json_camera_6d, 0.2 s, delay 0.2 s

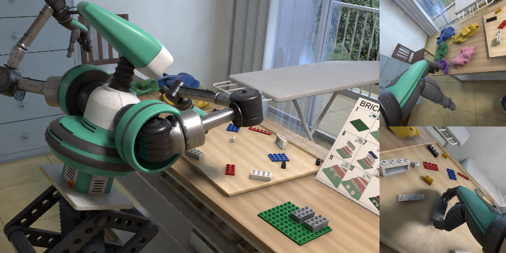R 17 31 1707, -5 92 39, 78 -21 59, 59, tips 15 10 125, 24 84 125, 6 84 125, -10 41 61, -21 40 55. L -421 -286 1730, -7 92 38, -46 31 -83, 96, tips 15 12 123, 21 -106 124, 4 -106 125, -13 -107 122, -28 -104 102. Base. Camera 719, 5 -92 -39
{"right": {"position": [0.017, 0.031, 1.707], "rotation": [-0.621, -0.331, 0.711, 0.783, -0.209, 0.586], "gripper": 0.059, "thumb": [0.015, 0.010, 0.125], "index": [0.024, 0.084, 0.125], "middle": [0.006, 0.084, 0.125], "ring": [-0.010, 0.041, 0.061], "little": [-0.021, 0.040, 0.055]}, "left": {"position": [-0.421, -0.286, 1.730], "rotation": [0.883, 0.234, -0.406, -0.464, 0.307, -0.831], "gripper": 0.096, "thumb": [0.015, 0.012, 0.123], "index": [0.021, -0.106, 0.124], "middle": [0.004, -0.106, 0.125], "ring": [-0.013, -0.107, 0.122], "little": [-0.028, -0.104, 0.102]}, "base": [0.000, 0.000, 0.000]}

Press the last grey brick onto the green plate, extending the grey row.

{"right": {"position": [0.017, 0.019, 1.701], "rotation": [-0.621, -0.331, 0.711, 0.783, -0.209, 0.586], "gripper": 0.044, "thumb": [0.016, 0.027, 0.123], "index": [0.023, 0.075, 0.125], "middle": [0.006, 0.074, 0.123], "ring": [-0.010, 0.041, 0.058], "little": [-0.021, 0.040, 0.053]}, "left": {"position": [-0.421, -0.286, 1.730], "rotation": [0.883, 0.234, -0.406, -0.464, 0.308, -0.831], "gripper": 0.096, "thumb": [0.015, 0.012, 0.123], "index": [0.021, -0.106, 0.124], "middle": [0.004, -0.106, 0.125], "ring": [-0.013, -0.107, 0.122], "little": [-0.028, -0.104, 0.102]}, "base": [0.000, 0.000, 0.000]}
